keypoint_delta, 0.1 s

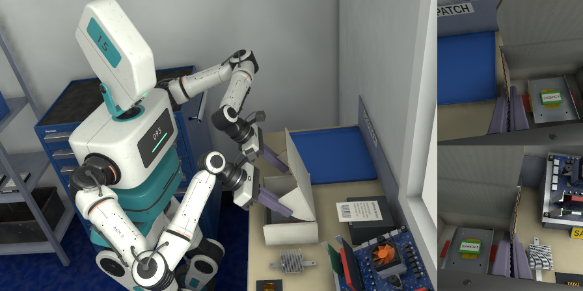R 54 821 825, 70 71 -7, -12 1 -99, 2. L 69 820 1014, 60 80 -4, -4 -1 -100, 2. Base. Camera 946, -10 57 82, 99 17 0

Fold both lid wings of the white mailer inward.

R483524499521477495523476504 L481524504525478502525478493 B500500500
